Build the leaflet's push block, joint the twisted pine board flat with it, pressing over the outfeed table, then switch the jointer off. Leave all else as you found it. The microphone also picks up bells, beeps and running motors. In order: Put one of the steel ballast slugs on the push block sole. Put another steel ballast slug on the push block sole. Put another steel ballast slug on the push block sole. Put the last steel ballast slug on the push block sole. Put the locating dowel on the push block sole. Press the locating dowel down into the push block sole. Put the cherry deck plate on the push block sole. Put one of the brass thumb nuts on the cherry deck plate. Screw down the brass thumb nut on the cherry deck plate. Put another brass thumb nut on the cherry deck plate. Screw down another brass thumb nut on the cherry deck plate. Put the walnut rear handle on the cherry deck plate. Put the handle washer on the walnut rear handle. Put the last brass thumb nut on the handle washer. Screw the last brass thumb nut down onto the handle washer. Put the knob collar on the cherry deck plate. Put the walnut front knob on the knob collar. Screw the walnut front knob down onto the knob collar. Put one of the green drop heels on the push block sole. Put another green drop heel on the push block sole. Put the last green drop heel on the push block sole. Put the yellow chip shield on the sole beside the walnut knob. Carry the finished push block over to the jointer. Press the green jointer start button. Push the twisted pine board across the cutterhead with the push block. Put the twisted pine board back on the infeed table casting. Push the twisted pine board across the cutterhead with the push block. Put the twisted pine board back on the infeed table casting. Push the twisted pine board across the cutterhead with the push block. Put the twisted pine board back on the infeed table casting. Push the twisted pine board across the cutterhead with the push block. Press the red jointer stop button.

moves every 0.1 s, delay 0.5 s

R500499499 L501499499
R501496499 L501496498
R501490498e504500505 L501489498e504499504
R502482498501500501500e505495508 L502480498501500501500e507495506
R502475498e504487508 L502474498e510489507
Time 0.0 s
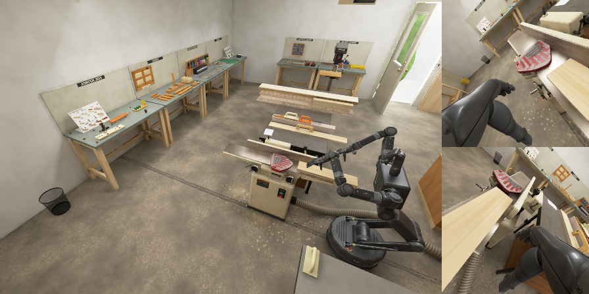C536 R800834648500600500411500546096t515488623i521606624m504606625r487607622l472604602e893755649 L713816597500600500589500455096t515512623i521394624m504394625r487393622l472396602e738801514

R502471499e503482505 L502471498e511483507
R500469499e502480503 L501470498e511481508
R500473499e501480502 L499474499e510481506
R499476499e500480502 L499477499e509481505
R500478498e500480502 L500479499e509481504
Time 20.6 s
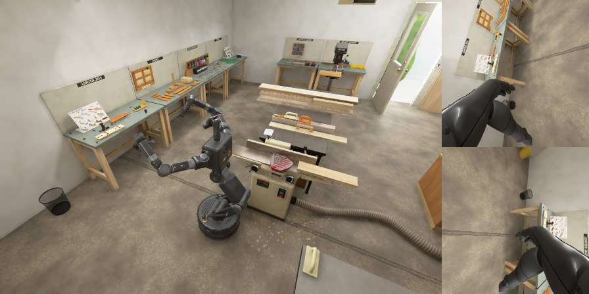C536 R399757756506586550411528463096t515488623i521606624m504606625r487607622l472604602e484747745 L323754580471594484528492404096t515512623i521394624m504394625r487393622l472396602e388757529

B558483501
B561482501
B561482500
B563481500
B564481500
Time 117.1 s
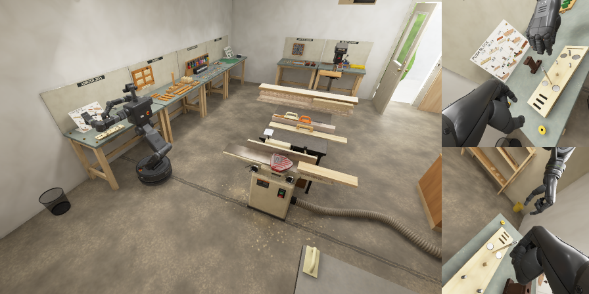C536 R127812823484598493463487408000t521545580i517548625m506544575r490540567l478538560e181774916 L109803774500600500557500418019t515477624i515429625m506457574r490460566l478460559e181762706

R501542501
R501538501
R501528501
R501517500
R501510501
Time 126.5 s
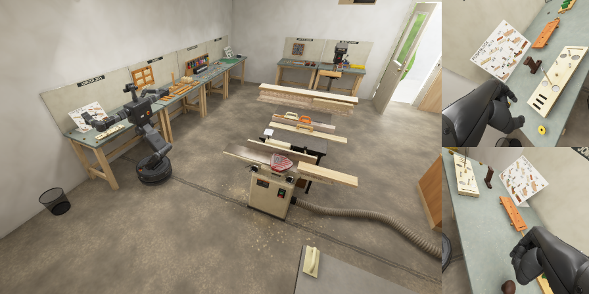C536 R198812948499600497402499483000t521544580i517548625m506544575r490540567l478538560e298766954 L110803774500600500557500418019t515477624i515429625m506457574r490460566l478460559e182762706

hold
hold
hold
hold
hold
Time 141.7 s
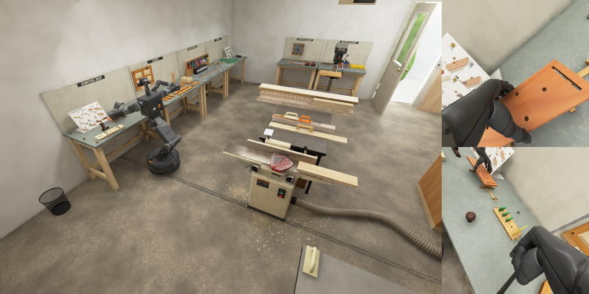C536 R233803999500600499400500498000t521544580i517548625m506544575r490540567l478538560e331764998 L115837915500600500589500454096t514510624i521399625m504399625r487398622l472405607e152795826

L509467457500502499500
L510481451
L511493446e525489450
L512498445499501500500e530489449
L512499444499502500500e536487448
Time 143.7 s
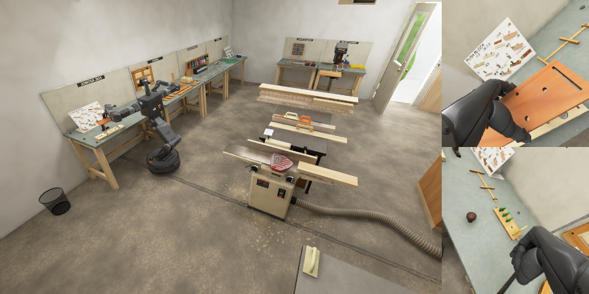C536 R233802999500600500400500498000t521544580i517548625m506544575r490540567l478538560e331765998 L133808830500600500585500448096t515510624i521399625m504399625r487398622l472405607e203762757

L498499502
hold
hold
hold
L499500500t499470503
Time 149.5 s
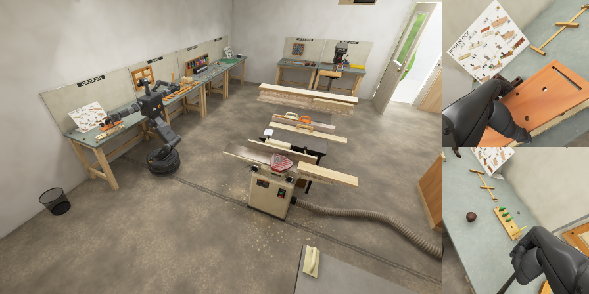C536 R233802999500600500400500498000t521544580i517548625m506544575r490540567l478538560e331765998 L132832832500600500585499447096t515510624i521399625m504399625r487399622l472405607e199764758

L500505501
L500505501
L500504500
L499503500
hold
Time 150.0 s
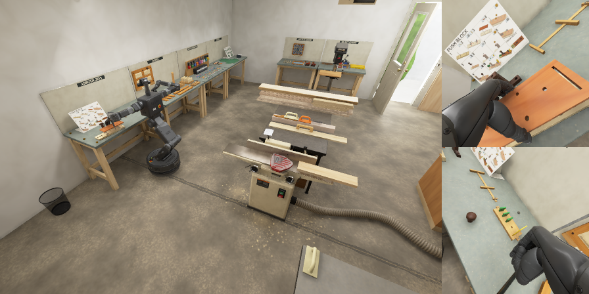C536 R233802999500600500400500498000t521544580i517548625m506544575r490540567l478538560e331765998 L132835832500600500585499447096t515510624i521399625m504399625r487399622l472405607e198764759

hold
hold
hold
hold
L499500501
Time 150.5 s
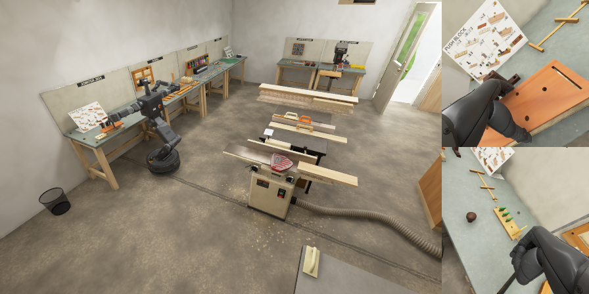C536 R233802999500600500400500498000t521544580i517548625m506544575r490540567l478538560e331765998 L133837832501600499585499447096t515510624i521399625m504399625r487399622l472405607e197765759

L499502501
L499504501
L499504500t499471503m500508501
L499503500
L499503500
L499504500499500500500
L500505500
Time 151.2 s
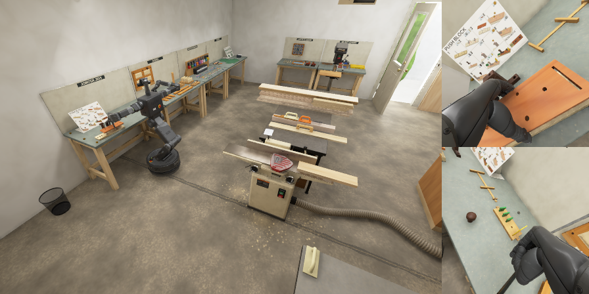C536 R233802999500600500400500498000t521544580i517548625m506544575r490540567l478538560e331765998 L132837832500600499585499447096t515510624i521399625m504399625r487399622l472405607e197765759

L500505501
L499505501
L499505501
L499505500
L499505500
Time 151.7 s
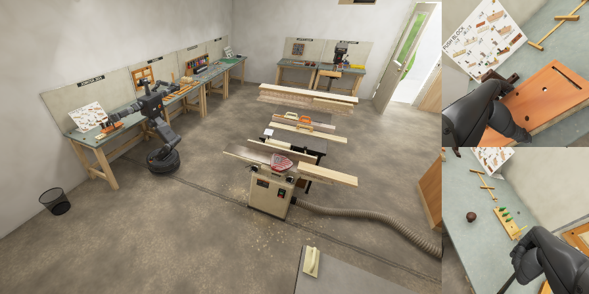C536 R233802999500600500400500498000t521544580i517548625m506544575r490540567l478538560e331765998 L132840832500600499585499447096t515510624i521399625m504399625r487399622l472405607e196765759

L499505500
L499505501
L499505501
L499505500
L500505500
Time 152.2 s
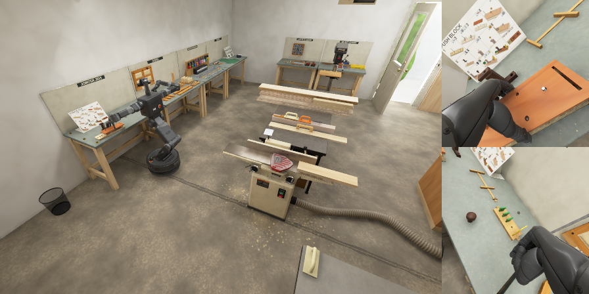C536 R233802999500600500400500498000t521544580i517548625m506544575r490540567l478538560e331765998 L132843832500600499585499447096t515510624i521399625m504399625r487399622l472405607e195766760

L500505500
L499504501
L499502501t498472503r500506501
L499501501
hold
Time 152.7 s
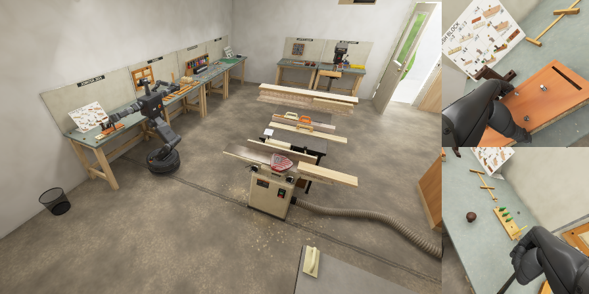C536 R233802999500600500400500498000t521544580i517548625m506544575r490540567l478538560e331765998 L132846832500600499585499447096t515510624i521399625m504399625r487399622l472405607e194767760

hold
Lt499480503i500512502m500506500r500505501
Lt500494501i500504501m500502500r500501500
Lt500501500i500499500m500499500r500499500
Lt500501500i500498500m500498500r500498500l500499499
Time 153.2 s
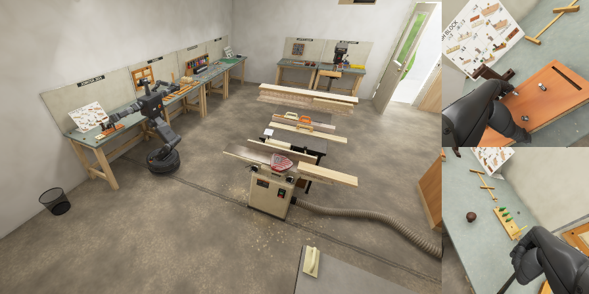C536 R233802999500600500400500498000t521544580i517548625m506544575r490540567l478538560e331765998 L132848832500600499585499447096t514510623i521399625m504399625r487399622l472405607e194767760

Lt500501500i500498500m500497500r500498500l500498499
Li500498500m500497500r500497500l500497498
Lt501502499i500497499m500497500r500497500l499494497
Lt501502499
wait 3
Li500497499
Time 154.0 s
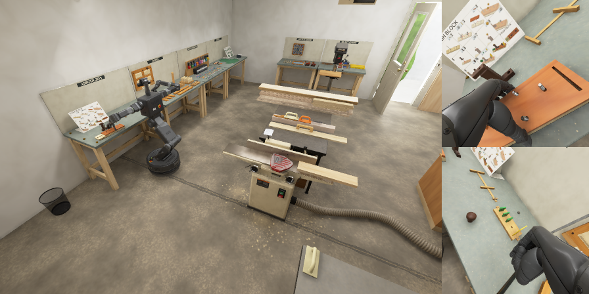C536 R233802999500600500400500498000t521544580i517548625m506544575r490540567l478538560e331765998 L132848832500600499585499447096t514513623i521396624m504396625r487397622l472405607e194767760

hold
L500497500i500497499
L499491500t500499501l500494497
L499481500t500498501i500501500l500493496
L499473501r500499500
L500466500t500498501
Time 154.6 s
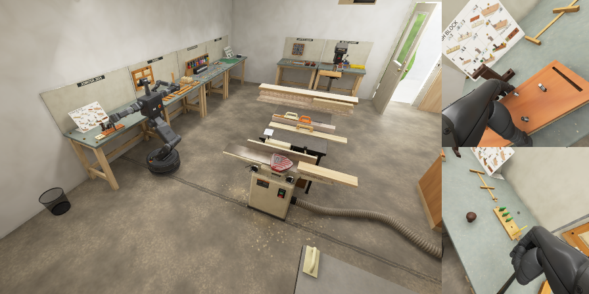C536 R233802999500600500400500498000t521544580i517548625m506544575r490540567l478538560e331765998 L132848832500600499585499447096t515515622i521394624m504394625r487394622l472403606e194767760

L499462500
L499459501r501500500
L499457501
L499457500l499496498e508498497
L499459500e505502498
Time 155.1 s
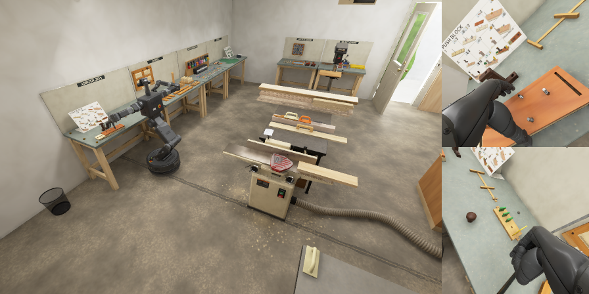C536 R233802999500600500400500498000t521544580i517548625m506544575r490540567l478538560e331765998 L132839832500600499585499447096t515514622i521394624m504394625r487393622l473399604e196765759

L498466501
L498476501
L498488501
L499496500
hold
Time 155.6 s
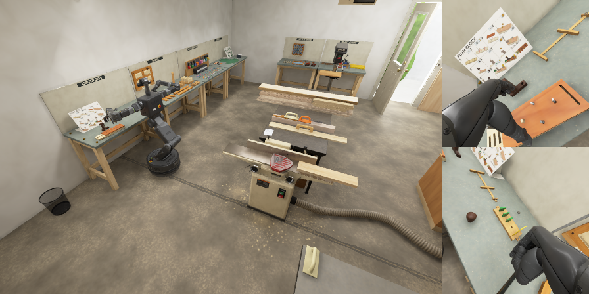C536 R233803999500600500400500498000t521544580i517548625m506544575r490540567l478538560e331765998 L133818831500600499585499447096t515513623i521394624m504394625r488393622l473398603e201762758

hold
hold
hold
Le500505499
Le498510500
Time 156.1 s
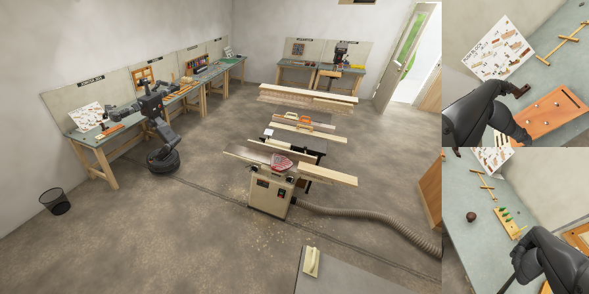C536 R233803999500600500400500498000t521544580i517548625m506544575r490540567l478538560e331765998 L132810832500600499585499447096t515513623i521394624m504394625r488393622l472395602e201763757

hold
Le498509500
hold
Re501500500 Le499510500
hold
Re501500500 Le499510500
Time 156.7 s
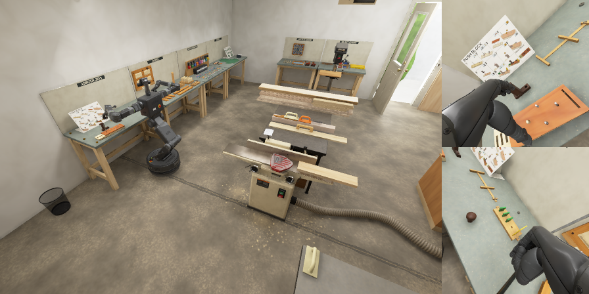C536 R233802999500600500400500498000t521544580i517548625m506544575r490540567l478538560e331765998 L133810832500600499585499447096t515513623i521394624m504394625r488393622l472395602e201765757

hold
hold
hold
hold
Lr500504501
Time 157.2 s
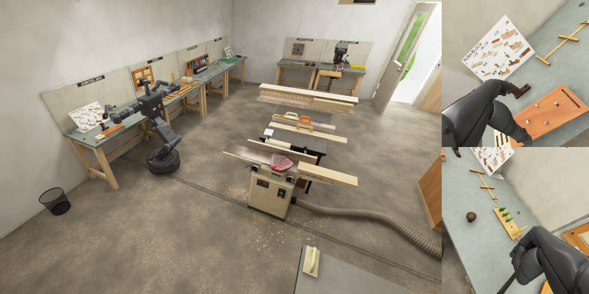C536 R233802999500600500400500498000t521544580i517548625m506544575r490540567l478538560e331764998 L132810832500600499585499447096t515513623i521394624m504394625r488393622l472395602e201769757

Li501500501m501500500r499524499l501513506
Li502500501m502500500r501558480l504543504
Lr502560455l507563481
Lr502538448l506550455
Li501500500m501500500r501511468l502522457
Ll501502477
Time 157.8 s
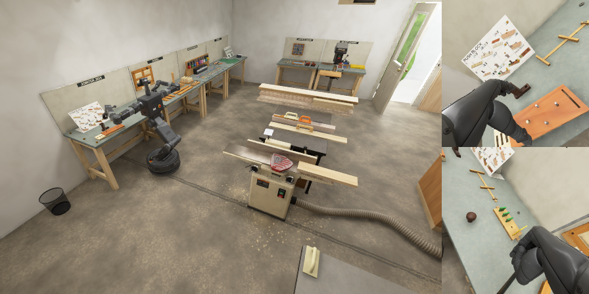C536 R233802999500600500400500498000t521544580i517548625m506544575r490540567l478538560e331764998 L133810831500600499585499447096t515513623i521394624m504394625r488396622l472396602e200770757

Lr501500498l500498494
L498501498t500496501i500508501m500504500r500499496l501499496
Re501500500 L495505489t500491501i500513501m500509500e507505498
L491510477500501500500t500489501i500515501m500512500r500500497l500500498
L486516463501502500500t500487500i500512500m500512500
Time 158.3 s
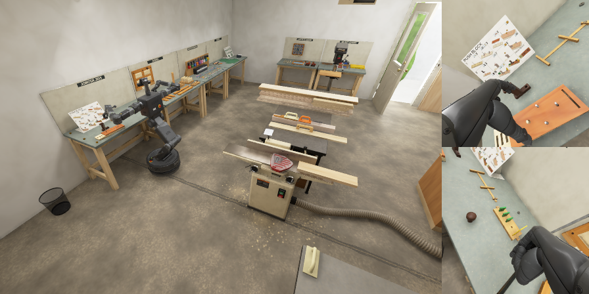C536 R233802999500600500400500498000t521544580i517548625m506544575r490540567l478538560e331764998 L133810832500600499585499447096t515513623i523394624m506394625r490460571l479463568e200770757

L483521454500503500500t500487500i500512500m500512500
L481523450500503500500t500487500i500512500m500512500
L481522451500503500500t500486500i500512500m500512500e512503497
L481522450500503500500t500488500i500505500m500512500e507504498
Re501502500 L482522450500503500500t500491500i500505500m500505500e503505499
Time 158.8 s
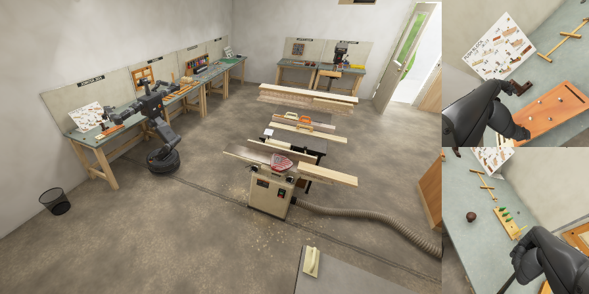C536 R233803999500600500400500498000t521544580i517548625m506544575r490540567l478538560e331764998 L131812827500600499585499447085t515504624i524407625m506402625r490460567l479461560e203772756

L482522450500503500500t500498500i499500500m500505500
L482521452500503501500t500498500i500499500m500503500
L482521452500503501500t500497499i500503499m500504499r500500499l500500499
L482521452499503500500t500501500i500501500m500501500r500499500l501500500
L482522451499503500500t500497500i500502500m500502500
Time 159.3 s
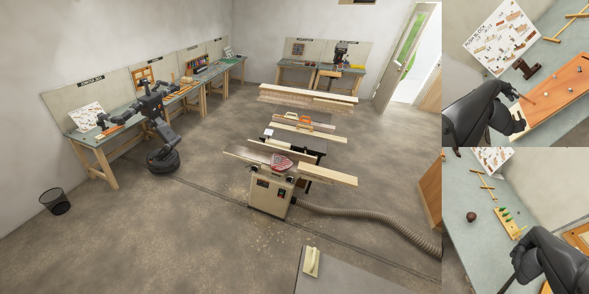C536 R233803999500600500400500498000t521544580i517548625m506544575r490540567l478538560e331765998 L121824801501600500581499442045t515483624i524423625m506423625r490460566l478461560e210773754

L483521453500503500500t501488498i499505499m500506498r500500498l500500498
L486517461t500500501i500501500m500501500r500501500l500501500
L489510473499501501500t500503501m500498501l500500501
L494505487i501498501r500500501l500500501
L498501496
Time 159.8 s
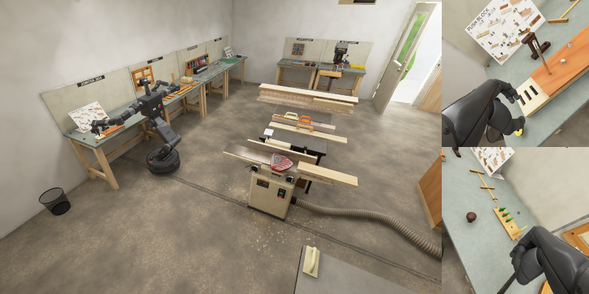C536 R233802999500600500400500498000t521544580i517548625m506544575r490540567l478538560e331765998 L112835776501600500578500438039t515480624i524426625m506427625r490460566l479461559e205773756

hold
L500499501
hold
L501503503
L503508506
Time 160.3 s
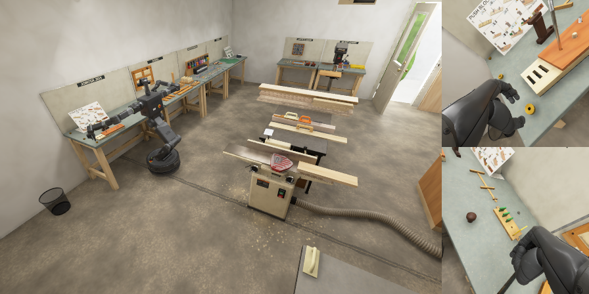C536 R233802999500600500400500498000t521544580i517548625m506544575r490540567l478538560e331765998 L106842761500600500577500436037t515479625i524427625m506427626r490460566l479461560e195772760

L506513508
L506516509500501500500
L503517507
L501516504
L499512501
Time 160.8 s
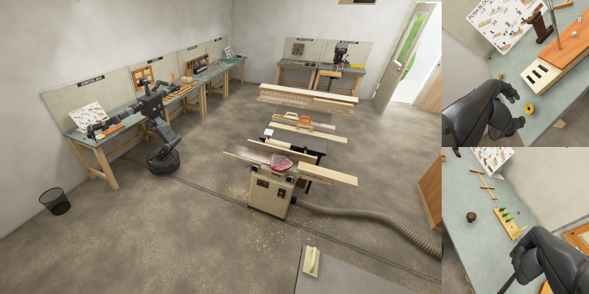C536 R233802999500600500400500498000t521544580i517548625m506544575r490540567l478538560e331765998 L107843762500600500577500436037t515479625i524427626m506427626r490460566l478461560e195772760

L499509500
L499505500
hold
hold
Lt500497500i500502500m500502500
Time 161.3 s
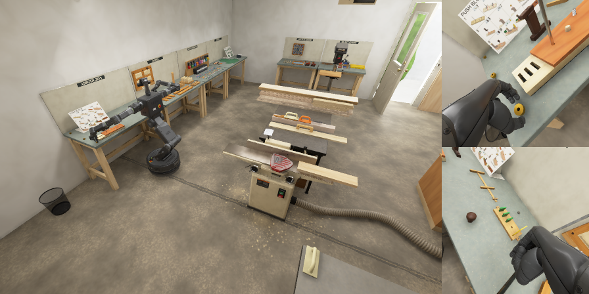C536 R233802999500600500400500498000t521544580i517548625m506544575r490540567l478538560e331765998 L109851764500600500576500435037t515479625i524427626m506427626r490460566l478461560e195773760

Lt500493500i500506500m500506500
hold
Lt500494500i500506500m500506500
Lt500494500i500506500m500506500
Li500506500m500506500
Lt500500499i500506499m500501499
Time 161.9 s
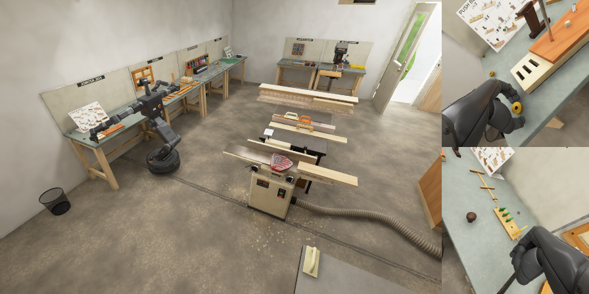C536 R233802999500600500400500498000t521544580i517548625m506544575r490540567l478538560e331765998 L109853764500600500576500435035t515478625i524428626m506428626r490460566l478461560e193773760

L500500501t500494498i499503499m500503498
Lt501486496i499504498m500505497r500499498l501500498
Lt501483496i499504499m500507498r500500497
Lt501486496m500506498r500500497l501499497
Lt501487497r500500497
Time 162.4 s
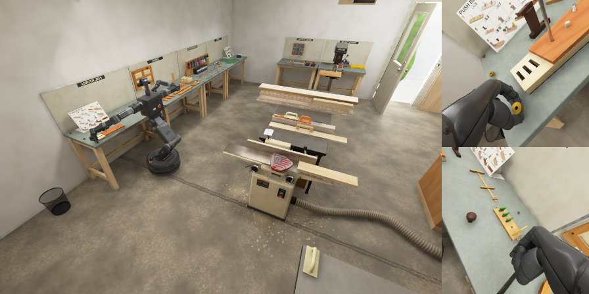C536 R233802999500600500400500498000t521544580i517548625m506544575r490540567l478538560e331765998 L109852764500600500576500435021t515472625i524436626m506435626r490460566l478461560e193773760

Lt501488497i499506498r500500497l501500498
Lr500500497l500500498
hold
Lr500500497l500500498
hold
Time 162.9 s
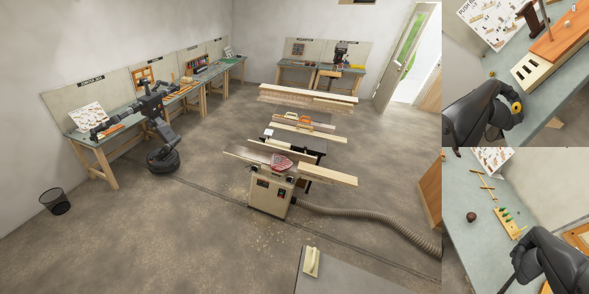C536 R233802999500600500400500498000t521544580i517548625m506544575r490540567l478538560e331765998 L109853764500600500576500435019t515470624i524436626m507435626r490460563l479460557e194773760

Lr500499497l500499498
hold
L499497501
L499493501r499499499l500499499
L500486503500501500500
L500480505500502500500
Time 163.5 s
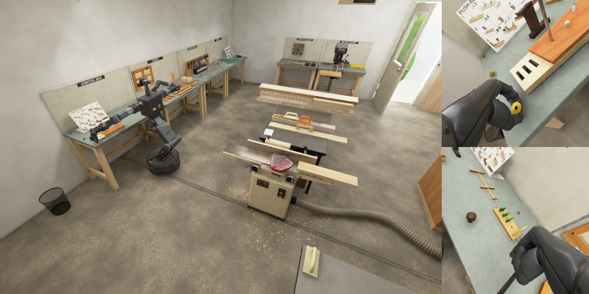C536 R233802999500600500400500498000t521544580i517548625m506544575r490540567l478538560e331765998 L109853764500600500576500435019t515470625i524437625m507435626r491460559l479460554e194773760

L501470511500505500500r500498499
L503460518500509500500
L504453523500512500500m499507498l500500499
L504451525500514499500t501486496i499506498m499508497
L504450526500514499500t502484495i499507498m499509497
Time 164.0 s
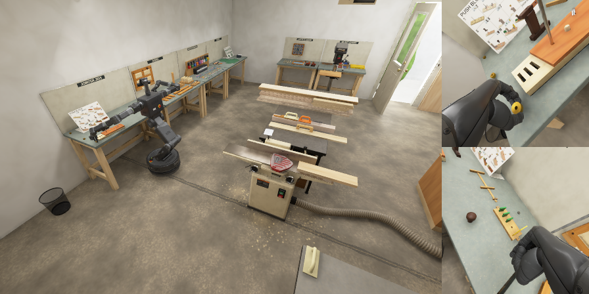C536 R233802999500600500400500498000t521544580i517548625m506544575r490540567l478538560e331765998 L109850764500600500576500435019t515470625i524437625m507435626r490459556l478459552e195773760

L504450526500514500500t502483495
L504449526500514500500
L504450526500514499500
L505457529500515499500
L506468533500516500500
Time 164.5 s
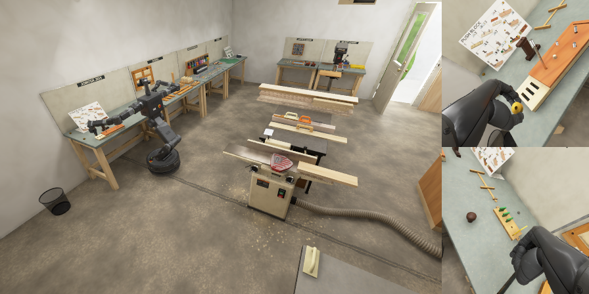C536 R233802999500600500400500498000t521544580i517548625m506544575r490540567l478538560e331765998 L111828774500600500563500422019t515470625i524437625m506435626r490457556l478458551e200772758

L506482538500517500500
L507492541500518499500
L507499543500519499500
L507500545500519500500
L508502545500519500500
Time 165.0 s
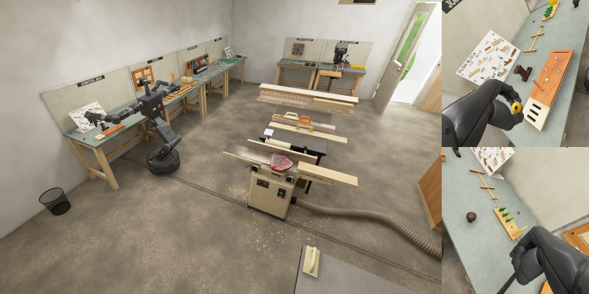C536 R233802999500600500400500498000t521544580i517548625m506544575r490540567l478538560e331765998 L114805787500600500541500409019t516470625i524437625m506435626r490457556l478458551e196771759

L508505543501519500500
L507516540501519499500
L506529536500517499500e485497510
Re500496499 L506540534500516500500t500484495i498508498e485497510
L506543532500516500500
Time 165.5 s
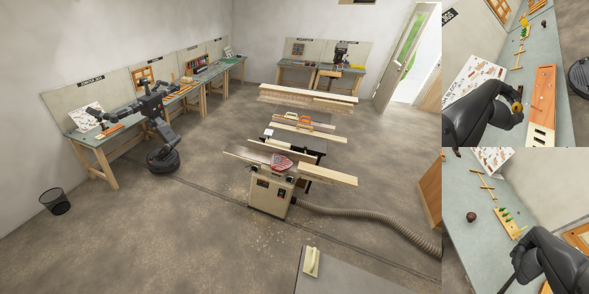C536 R233802999500600500400500498000t521544580i517548625m506544575r490540567l478538560e331765998 L118802808500600499510499401019t516470624i524437625m506435626r490457556l478458551e190769762

L505544532500516500500
L506544532501516500500
L505538528501513500500
L504529521500510500500e484503514
L502517513500506500500e489500510
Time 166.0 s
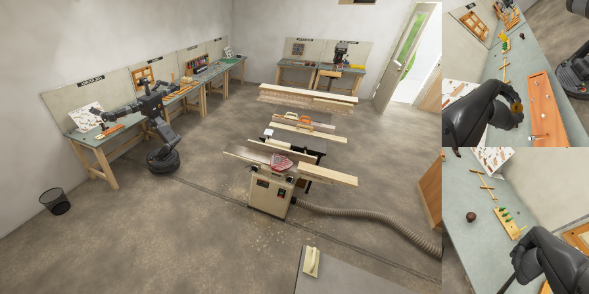C536 R233803999500600500400500498000t521544580i517548625m506544575r490540567l478538560e331764998 L122815827500600500479500402019t515470624i524437625m506435626r490457556l478458551e182767768

hold
hold
hold
hold
hold
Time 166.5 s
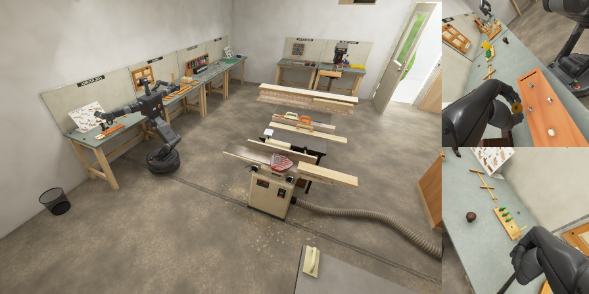C536 R233803999500600500400500498000t521544580i517548625m506544575r490540567l478538560e331764998 L125834840500600499457500410019t515470624i524437626m506435626r490457556l478458551e172769776

hold
L501501499
L502502498
L503503497
L503503496
L503503496
L503503497
